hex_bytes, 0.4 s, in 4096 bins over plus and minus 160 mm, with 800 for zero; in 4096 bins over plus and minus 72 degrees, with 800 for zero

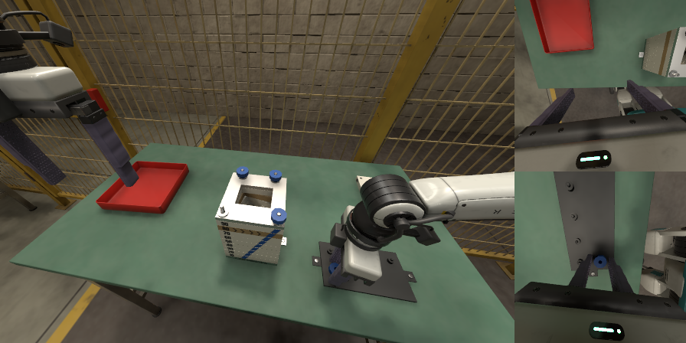R 189 453 159, 0 100 0, -35 0 -94, 40. L -294 206 224, 0 100 0, 100 0 -3, 128. Base. Head 1 41. Camera 472, 0 65 76, 100 0 0

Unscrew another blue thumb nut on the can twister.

7F97FE724800800816B0A800800800800800800000800800800800800
